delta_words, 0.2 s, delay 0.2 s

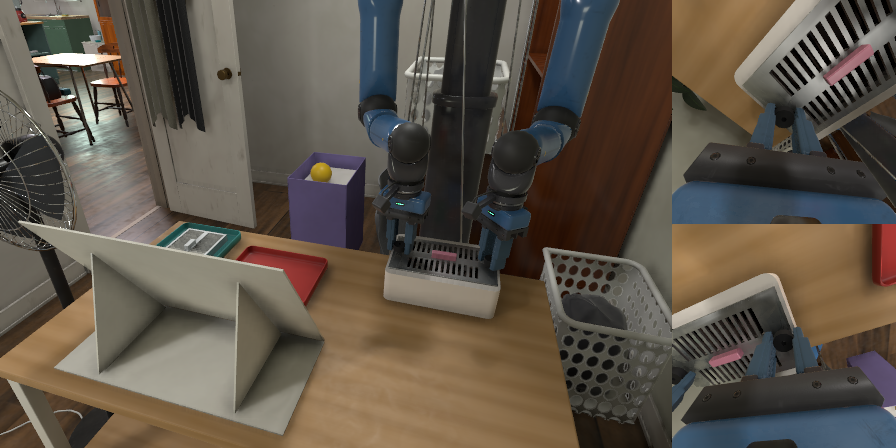R 136 472 747, 0 100 0, -89 0 46, 27. L 312 472 693, 0 100 0, -34 0 94, 27. Base. Camera 562, 0 49 87, 100 0 0

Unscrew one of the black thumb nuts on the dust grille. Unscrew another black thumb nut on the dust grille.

R left 1 ccw 19 open 15 L away 1 ccw 19 open 15 B500500500
